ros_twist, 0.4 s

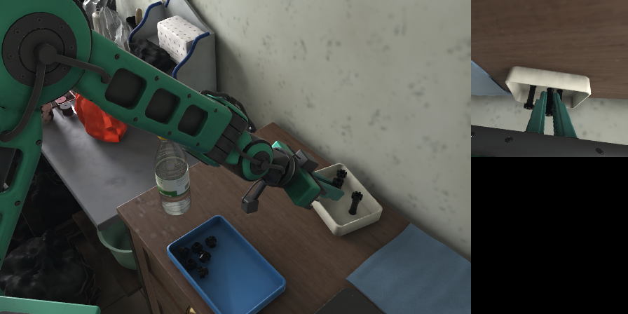R 776 459 43, 64 38 -67, -50 86 0, 13. Camera 636 -154 720, -7 71 -70, 99 10 0

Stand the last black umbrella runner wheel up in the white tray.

twist: {linear: {x: 0.000, y: 0.000, z: -0.029}, angular: {x: 0.00, y: 0.00, z: 0.00}}
gripper: {position: 0.000}
